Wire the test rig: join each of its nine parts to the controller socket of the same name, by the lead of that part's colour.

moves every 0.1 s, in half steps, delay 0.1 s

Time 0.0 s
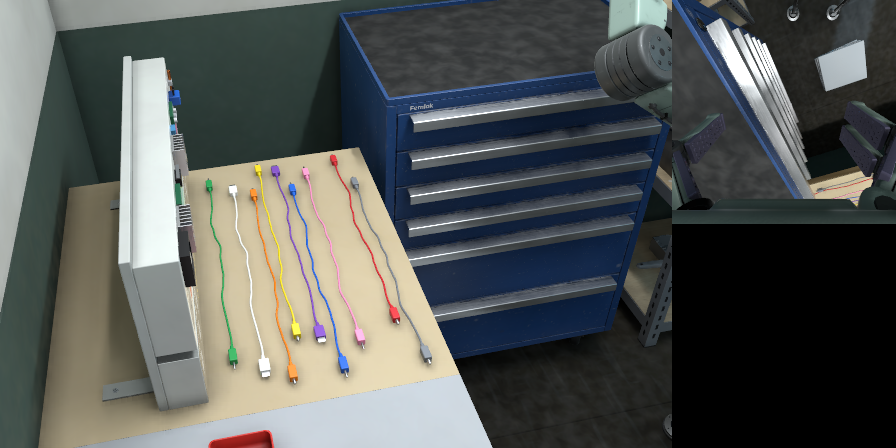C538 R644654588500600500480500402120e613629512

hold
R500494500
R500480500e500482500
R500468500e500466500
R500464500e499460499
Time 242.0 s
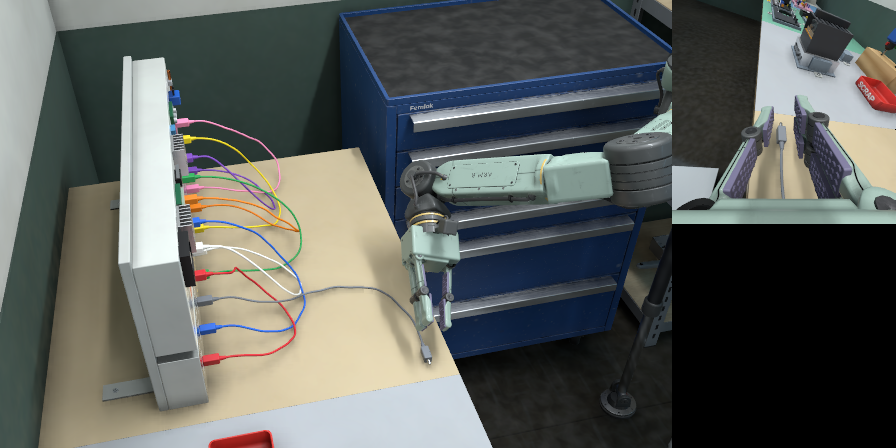C538 R534709458499538408405470489023e606650471

hold
hold
R496518499500496500500
R490536499500492500500
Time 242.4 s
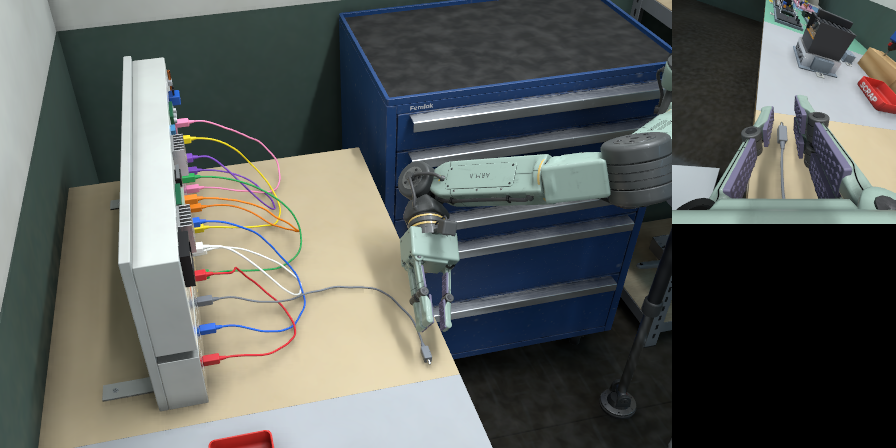C538 R534710458499539408405470488023e605650471

R487540499
R489532500501496501500
R492526500
R492526500500500500500
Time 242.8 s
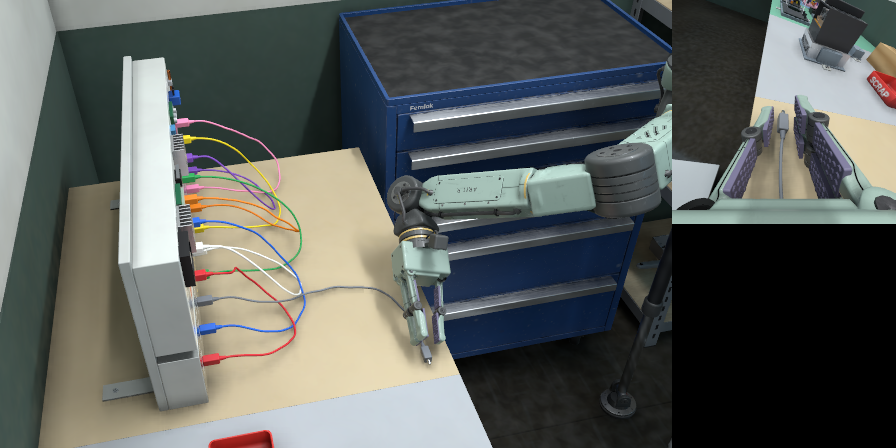C538 R531717457504539408406470483023e601656473

hold
R500506500
R500500500
R500500500500500500477
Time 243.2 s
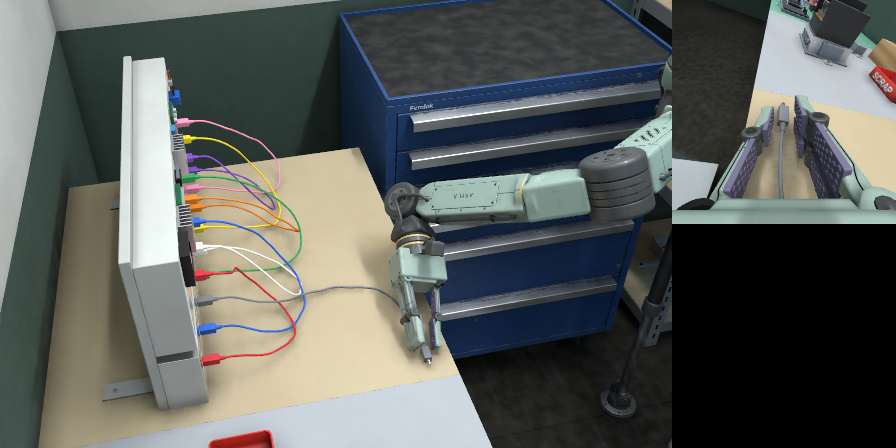C538 R531720457504539408406470484023e600658473

hold
hold
hold
hold
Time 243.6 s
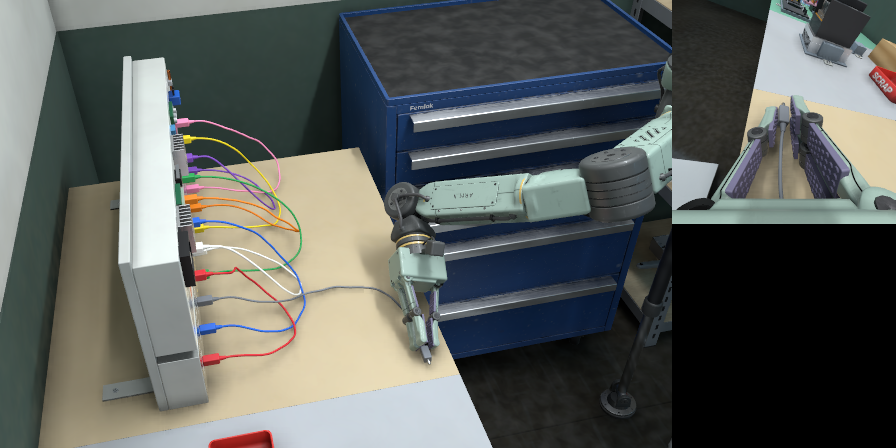C538 R530720457504539408406470484014e600658473

hold
hold
hold
hold
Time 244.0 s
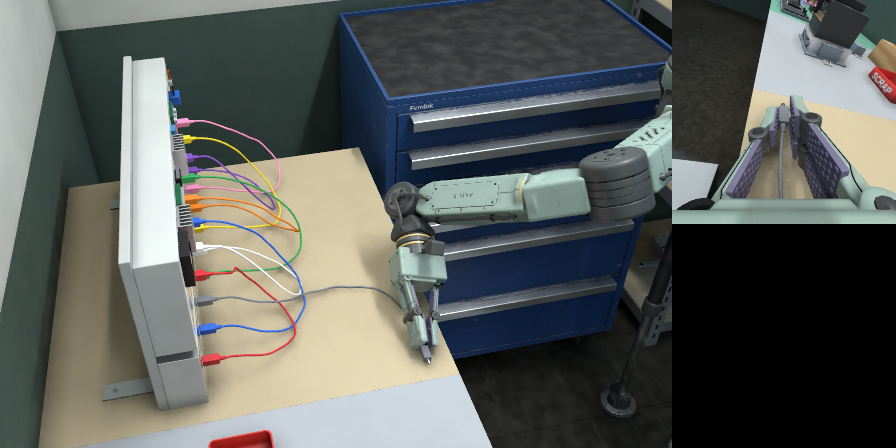C538 R530720457503538408406470484012e600658473

hold
R506476500503502500500
R506450500506508500500
R490446496511518500500
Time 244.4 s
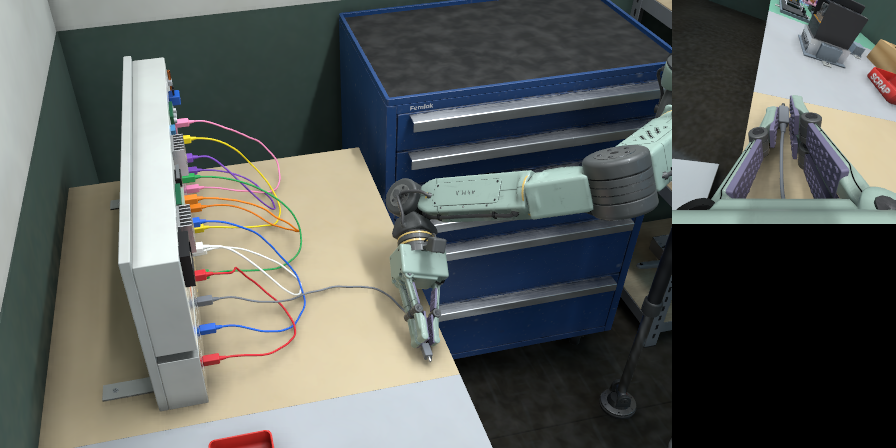C538 R531715457501540409406470486012e602654472

R473464493517526500500
R462474493520530500500
R459474493520534500500
R459476493518534499500
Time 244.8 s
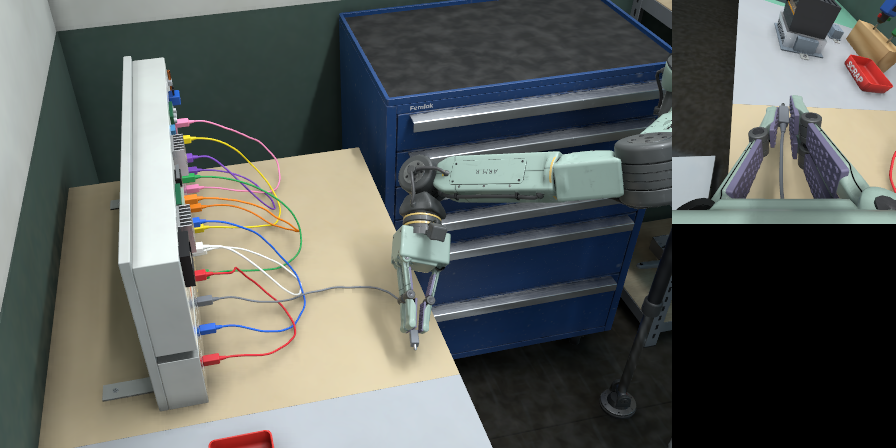C538 R525709456485551415404471499012e609649469

R458474491517536497500
R455474491514536497500
R452470491511536497500
R451470490510538496500
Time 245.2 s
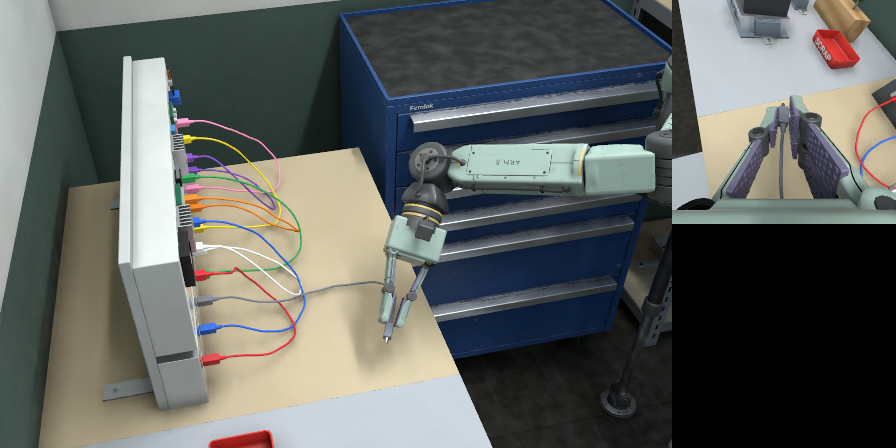C538 R515702454464561430407472524012e618644465

R448468490507538496500
R446466488503538497500
R445466490500540500500e513494496
R445466490500540500500
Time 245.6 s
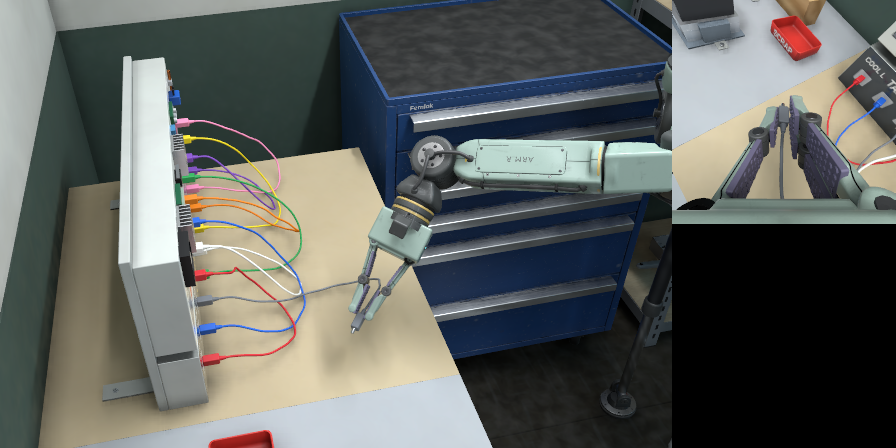C538 R503695452448564444416474548012e622643464

R446464488499538499500
R446466488499538499500
R445466490499540499500
R445466490499540501500
